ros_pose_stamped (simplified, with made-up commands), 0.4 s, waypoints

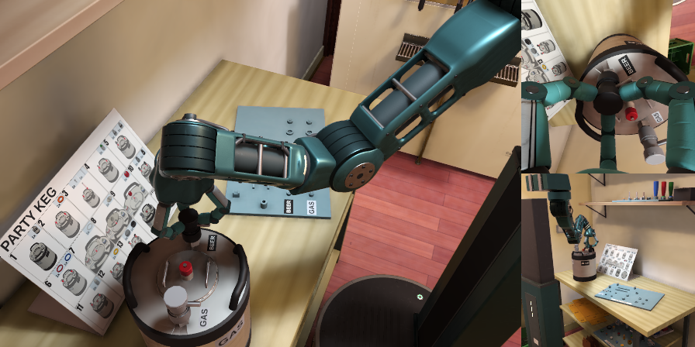R 531 237 1087, 0 0 -100, -61 80 0, 29, tips 0 -23 135, 20 11 136, -20 11 136. Base. Camera 321 665 1705, 14 -67 -73, -98 -20 0
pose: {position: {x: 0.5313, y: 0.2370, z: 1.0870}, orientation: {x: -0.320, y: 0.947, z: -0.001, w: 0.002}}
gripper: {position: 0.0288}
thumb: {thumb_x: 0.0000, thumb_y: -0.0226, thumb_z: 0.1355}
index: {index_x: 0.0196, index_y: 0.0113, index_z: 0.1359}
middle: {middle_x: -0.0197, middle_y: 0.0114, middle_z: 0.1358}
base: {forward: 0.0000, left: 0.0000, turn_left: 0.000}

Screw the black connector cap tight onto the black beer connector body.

pose: {position: {x: 0.5316, y: 0.2370, z: 1.0880}, orientation: {x: -0.338, y: 0.941, z: -0.001, w: 0.001}}
gripper: {position: 0.0317}
thumb: {thumb_x: 0.0000, thumb_y: -0.0239, thumb_z: 0.1354}
index: {index_x: 0.0206, index_y: 0.0113, index_z: 0.1358}
middle: {middle_x: -0.0207, middle_y: 0.0114, middle_z: 0.1358}
